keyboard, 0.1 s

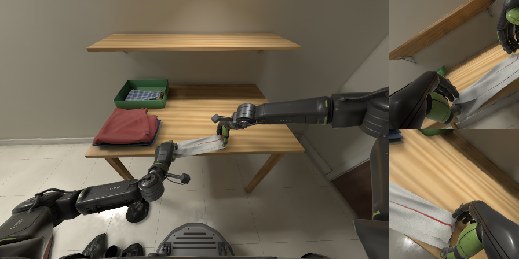R 133 492 416, -8 98 -16, -14 15 98, 68, tips 15 5 125, 21 88 126, 4 88 126, -13 88 121, -28 91 109. L -91 506 348, 15 81 57, 2 58 -82, 13, tips 15 -33 124, 21 -61 125, 4 -61 125, -13 -61 122, -27 -63 109. Base. Head 0 46. Camera 534, 0 72 70, 100 0 0

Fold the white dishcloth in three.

R> a1 s1 x1 L> s2
